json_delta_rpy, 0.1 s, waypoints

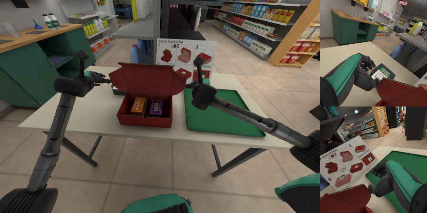R 565 -249 971, 81 22 -54, 27 -96 2, 37, tips 13 25 123, 21 77 125, 4 77 125, -13 78 121, -28 80 109. L 668 158 971, 61 -57 -55, -69 -72 -2, 38, tips 13 -25 123, 21 -77 125, 4 -78 125, -12 -78 122, -27 -80 109. Base. Camera 155 -16 1266, 68 -14 -71, -18 -98 3

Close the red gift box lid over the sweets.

{"right": {"position": {"x": -15.5, "y": 31.2, "z": 8.1}, "rotation": {"roll": -0.3, "pitch": -1.0, "yaw": 3.1}, "grip": 0.54, "thumb": {"thumb_x": 2.9, "thumb_y": -16.2, "thumb_z": 1.4}, "index": {"index_x": 0.0, "index_y": -0.3, "index_z": 0.0}, "middle": {"middle_x": 0.0, "middle_y": -0.1, "middle_z": 0.0}, "ring": {"ring_x": 0.0, "ring_y": 0.6, "ring_z": 0.0}, "little": {"little_x": 0.1, "little_y": 0.7, "little_z": 0.1}}, "left": {"position": {"x": -28.1, "y": -22.4, "z": 8.7}, "rotation": {"roll": 0.1, "pitch": -1.2, "yaw": -2.6}, "grip": 0.55, "thumb": {"thumb_x": 3.0, "thumb_y": 15.8, "thumb_z": 1.4}, "index": {"index_x": 0.0, "index_y": -0.2, "index_z": 0.0}, "middle": {"middle_x": 0.0, "middle_y": 0.3, "middle_z": -0.5}, "ring": {"ring_x": 0.0, "ring_y": -0.7, "ring_z": 0.0}, "little": {"little_x": 0.0, "little_y": -0.4, "little_z": 0.0}}, "base": {"forward": 0.3, "left": -0.6, "turn_left": 0.0}}
